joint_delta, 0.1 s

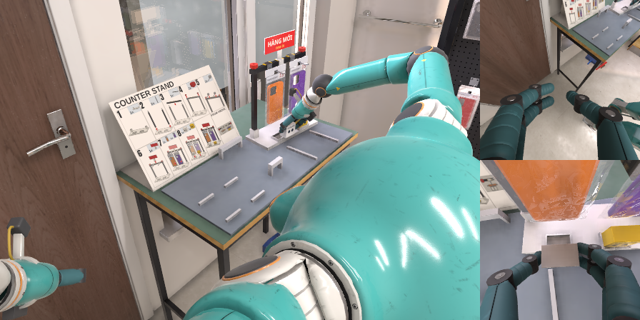R joints 56 93 -66 87 -96 33 -66, 545 -554 81, 56 -6 -82, -12 -99 -1, 45, tips 0 -31 145, 12 31 147, -12 31 147. L joints 61 127 -61 130 -40 31 -134, 383 334 245, 48 -47 -74, -70 -71 0, 18, tips 0 18 145, 12 -17 147, -12 -16 147. Torso joints 469. Base. Camera -94 421 713, 56 -62 -55, -76 -65 -3

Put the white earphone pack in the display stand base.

R503483500481493503499485t500511498i500491499m500491499 L501501499501501500499499t500500500i500501500m500500500 B500500500
